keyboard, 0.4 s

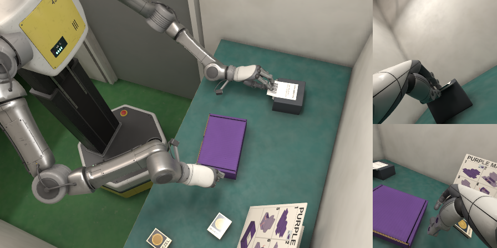R -59 1059 377, 12 94 32, 95 -1 -31, 11, tips 17 32 122, 18 70 124, 7 47 80, -11 43 71. L 190 1102 746, 79 57 -22, -55 82 16, 0, tips 17 -43 134, 26 -57 136, 6 -57 135, -11 -45 63. Base. Camera 1188, -12 87 47, 99 13 0

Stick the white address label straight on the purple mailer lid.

L> a7 r22 w2 thumb 0 1 0 ring 0 -1 -2
